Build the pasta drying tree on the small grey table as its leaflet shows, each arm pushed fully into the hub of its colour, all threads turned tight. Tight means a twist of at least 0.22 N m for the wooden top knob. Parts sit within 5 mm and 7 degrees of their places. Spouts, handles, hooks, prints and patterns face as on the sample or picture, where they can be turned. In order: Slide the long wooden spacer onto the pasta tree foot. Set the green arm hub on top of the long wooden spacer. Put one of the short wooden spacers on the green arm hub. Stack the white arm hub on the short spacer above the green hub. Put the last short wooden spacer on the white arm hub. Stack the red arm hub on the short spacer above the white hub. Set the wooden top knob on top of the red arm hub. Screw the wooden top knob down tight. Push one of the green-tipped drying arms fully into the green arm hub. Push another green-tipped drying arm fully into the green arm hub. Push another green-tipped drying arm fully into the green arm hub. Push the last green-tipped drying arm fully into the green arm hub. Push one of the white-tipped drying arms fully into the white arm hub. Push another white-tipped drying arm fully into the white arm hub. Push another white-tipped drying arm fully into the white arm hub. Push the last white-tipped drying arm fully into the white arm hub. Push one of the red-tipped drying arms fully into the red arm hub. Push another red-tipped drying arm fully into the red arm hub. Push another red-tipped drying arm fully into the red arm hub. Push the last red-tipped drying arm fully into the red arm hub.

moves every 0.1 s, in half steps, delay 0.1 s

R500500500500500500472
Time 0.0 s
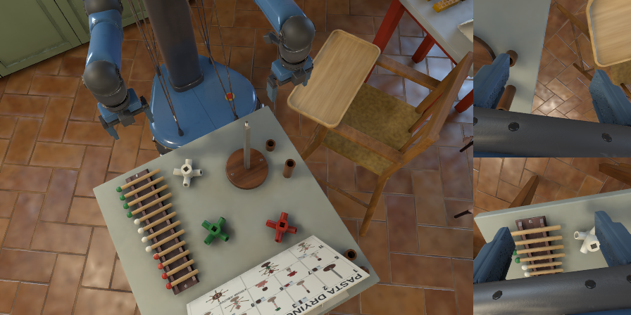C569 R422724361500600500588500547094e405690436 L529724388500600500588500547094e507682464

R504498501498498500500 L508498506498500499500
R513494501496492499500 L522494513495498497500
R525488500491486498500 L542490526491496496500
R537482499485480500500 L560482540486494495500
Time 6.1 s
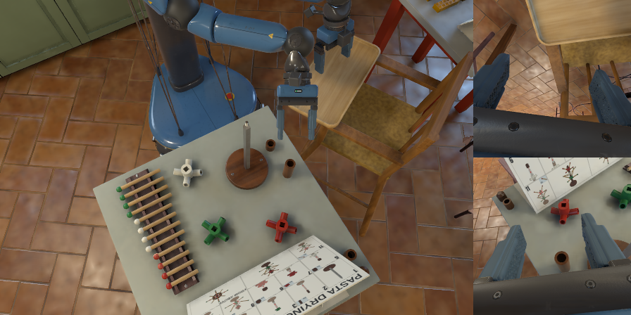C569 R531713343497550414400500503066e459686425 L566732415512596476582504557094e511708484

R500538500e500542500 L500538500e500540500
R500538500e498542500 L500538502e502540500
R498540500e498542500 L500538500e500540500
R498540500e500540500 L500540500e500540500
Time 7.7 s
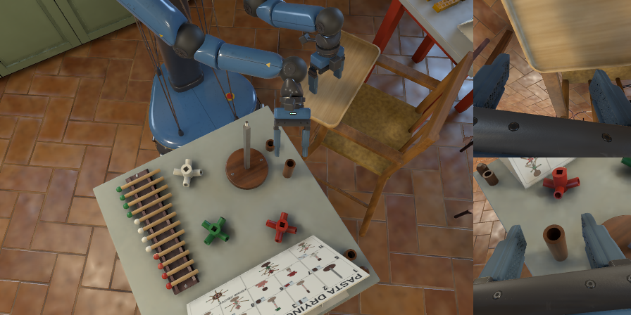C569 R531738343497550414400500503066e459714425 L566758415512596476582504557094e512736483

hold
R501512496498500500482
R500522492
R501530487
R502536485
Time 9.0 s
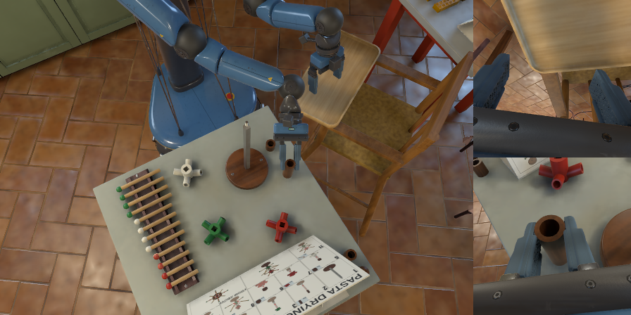C569 R531751338498549413400501503029e461711422 L566758415512596476582504557094e512736483

R500488500502500501494 L500500500
R498472500
R496446501
R492428502498500499500
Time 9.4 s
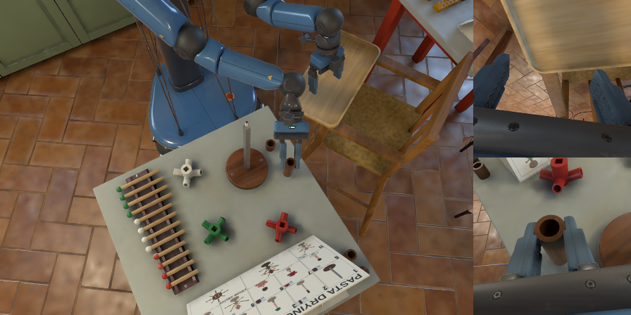C569 R531745338497550414400500503029e460712423 L566758415512596477582504557094e512736483

R486410502
R482400503
R478396504
R478398504500500498500
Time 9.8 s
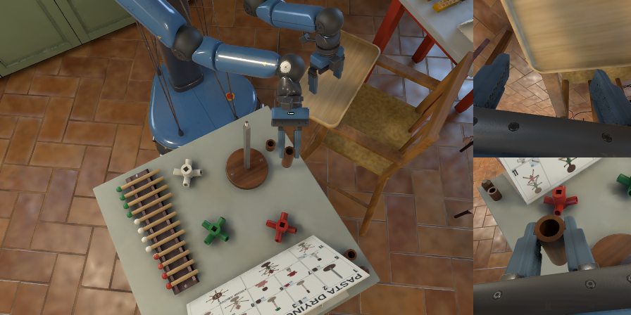C569 R527724339498550413400501503029e458714423 L566758415512596476582504557094e512736483

R476398502
R474398503
R474398505
R474398505498502499500
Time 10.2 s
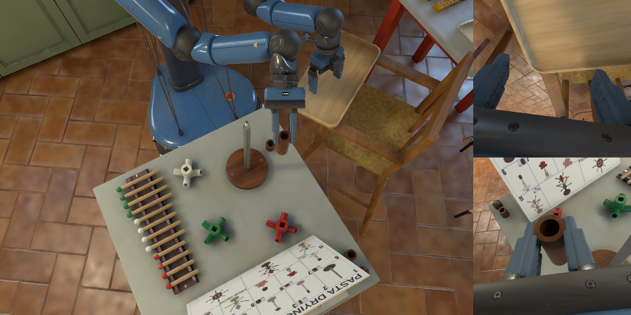C569 R521701339499550413400502502029e460711421 L566758415512596476582504557094e512736483

R470400504
R466400505
R460404506
R454412506
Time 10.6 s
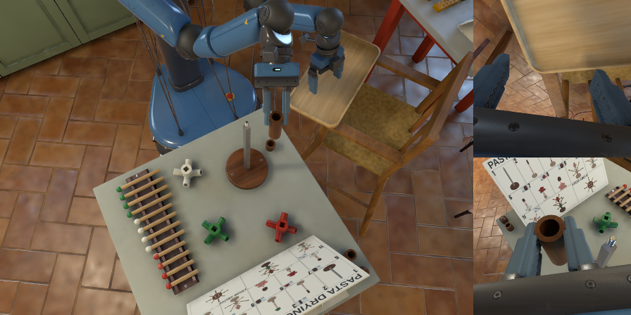C569 R514679341499549413400502503029e464706418 L566758415512596476582504557094e512736483

R450426507500500502500
R448446507
R452472506
R460494506499502502500
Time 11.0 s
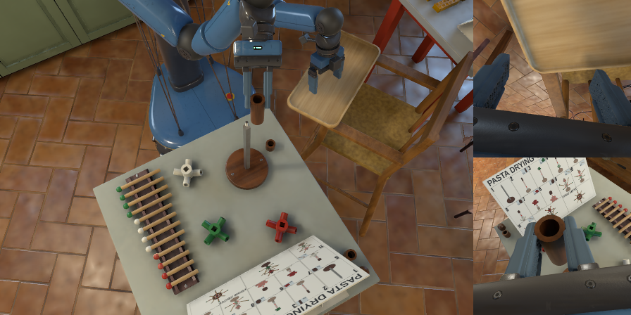C569 R503667342499549413400502503029e464704415 L566758415512596476582504557094e512736483

R476508504
R490514501500500502500
R496512499
hold
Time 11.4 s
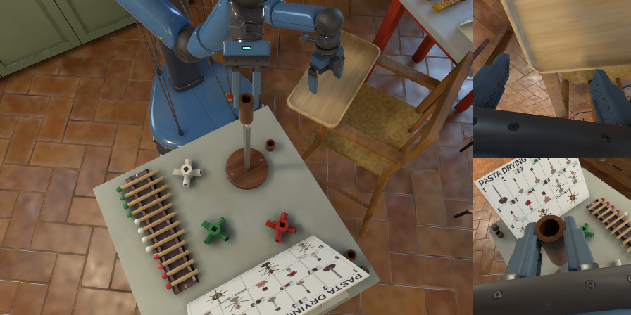C569 R500670342497549413400500503029e462707416 L566758415512596476582504557094e512736483

hold
hold
R502506501
R504516501
R502524500
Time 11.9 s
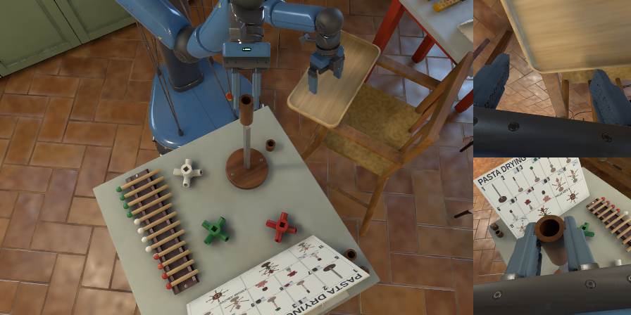C569 R500671343497549413400500503029e461707416 L566758415512596476582504557094e512736483

R500528500
R498528500
R500528500
R500536500
